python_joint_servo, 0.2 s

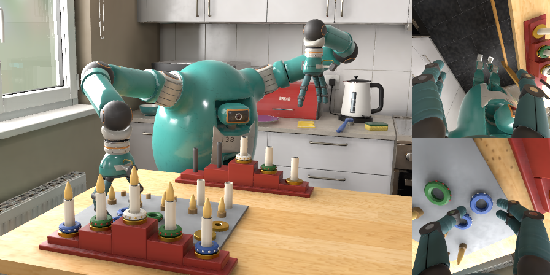R joints 82 94 -90 67 -69 76 -105, 426 -621 44, -1 0 -100, 6 -100 0, 54, tips 0 -36 145, 12 35 146, -12 35 147. L joints 111 69 -62 117 -62 101 -1, 350 155 251, 1 0 -100, 19 -98 0, 126, tips 0 75 145, 12 -74 147, -12 -74 147. Torso joints 475. Base. Camera 1485 -1167 467, -78 60 -20, 61 79 1
right.servo_j([1.437, 1.636, -1.573, 1.167, -1.213, 1.330, -1.838])
right.gripper.move(0.054)
right.move_thumb(0.000, -0.036, 0.145)
right.move_index(0.012, 0.035, 0.146)
right.move_middle(-0.012, 0.035, 0.147)
left.servo_j([1.931, 1.197, -1.086, 2.048, -1.078, 1.765, -0.012])
left.gripper.move(0.126)
left.move_thumb(0.000, 0.075, 0.145)
left.move_index(0.012, -0.074, 0.147)
left.move_middle(-0.012, -0.074, 0.147)
torso.move(0.475)
base.move(0.000, 0.000, 0.000)

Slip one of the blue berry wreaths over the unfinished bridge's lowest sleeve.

right.servo_j([1.412, 1.627, -1.576, 1.167, -1.207, 1.300, -1.839])
right.gripper.move(0.055)
right.move_thumb(0.000, -0.037, 0.145)
right.move_middle(-0.012, 0.036, 0.147)
